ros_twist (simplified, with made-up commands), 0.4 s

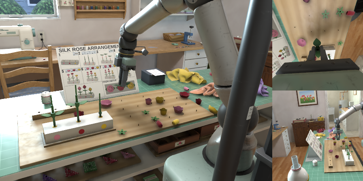R 495 189 167, -1 14 -99, -100 -4 0, 15. Camera -359 564 526, 82 -43 -39, -45 -89 3

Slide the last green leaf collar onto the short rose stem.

twist: {linear: {x: -0.117, y: 0.214, z: 0.064}, angular: {x: 0.00, y: 0.00, z: -0.06}}
gripper: {position: 0.013}
